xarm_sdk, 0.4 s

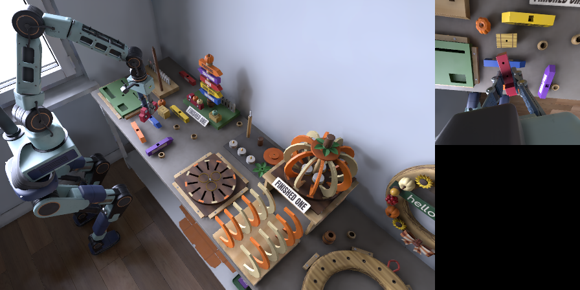R 456 -118 103, 1 1 -100, 36 -93 0, 22. Base. Camera 90 -1091 1053, 39 49 -78, 77 -64 -1
arm.set_servo_cartesian([455.8, -118.4, 103.1, -179.8, -0.4, 21.0])
arm.set_gripper_position(138)
base.move(0.0, 0.0, 0.0)

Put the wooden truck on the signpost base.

arm.set_servo_cartesian([444.7, -68.5, 102.9, -179.4, -0.2, 3.5])
arm.set_gripper_position(63)
base.move(0.0, 0.2, 0.0)
